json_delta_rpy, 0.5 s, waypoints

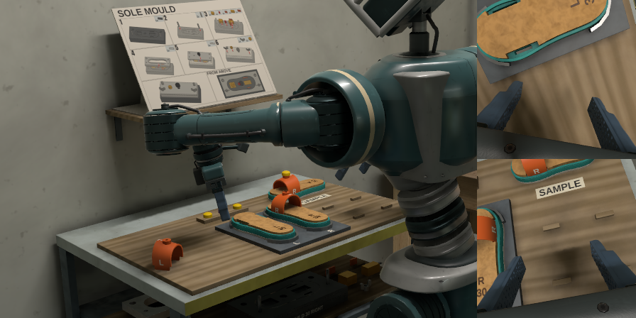R 401 -210 128, 57 0 -82, 0 -100 -1, 80. L 468 162 100, -11 -18 -98, -83 56 -1, 80. Base. Camera -908 1208 661, 76 -60 -25, -63 -77 -4

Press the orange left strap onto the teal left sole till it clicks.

{"right": {"position": {"x": -0.1, "y": 0.0, "z": -0.1}}, "left": {"position": {"x": -13.9, "y": 172.4, "z": -6.2}, "rotation": {"roll": 10.5, "pitch": -5.9, "yaw": -26.1}}}
